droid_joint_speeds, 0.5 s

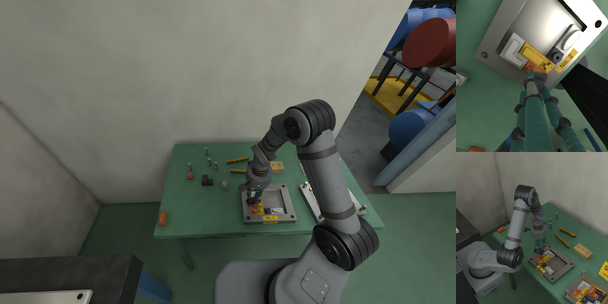R joints 48 -74 38 121 -5 25 29, 455 26 943, 0 1 -100, -19 -98 -1, 30. Torso joints 861. Base. Camera 21 165 1696, 70 -3 -72, -4 -100 0

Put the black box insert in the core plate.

[0.23, 0.26, 0.10, -0.03, 0.02, -0.08, 0.15, 0.86, 0.000, 0.000, 0.000, 0.000]
